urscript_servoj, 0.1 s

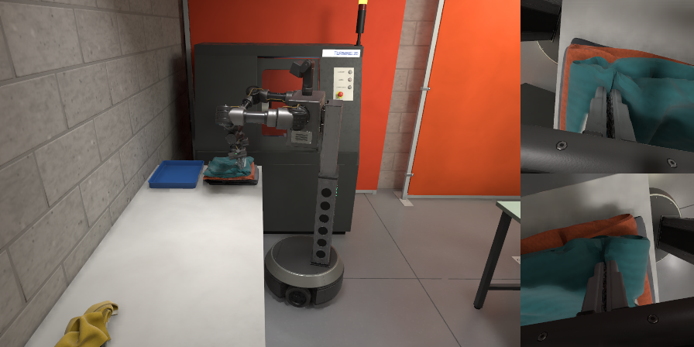R joints 95 5 -120 89 -66 19 69, 468 -88 110, -24 -6 -97, -94 -24 25, 2. L joints 94 16 -117 105 -61 11 102, 423 113 108, -24 -6 -97, 94 24 -25, 4. Torso joints 795. Base. Camera -196 2080 934, 23 -89 -39, -97 -25 1
servoj([1.6602, 0.0826, -2.0906, 1.5558, -1.1493, 0.3294, 1.2078]) # right
rq_move(251) # right
servoj([1.6366, 0.2742, -2.0399, 1.8273, -1.0709, 0.2004, 1.7801]) # left
rq_move(245) # left
set_torso([0.795])
set_base([0.000, 0.000, 0.0000])

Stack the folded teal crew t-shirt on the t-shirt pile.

servoj([1.6533, 0.1140, -2.0813, 1.6343, -1.1176, 0.2209, 1.2568]) # right
rq_move(255) # right
servoj([1.6444, 0.2616, -2.0655, 1.8840, -1.0493, 0.0957, 1.8367]) # left
rq_move(255) # left
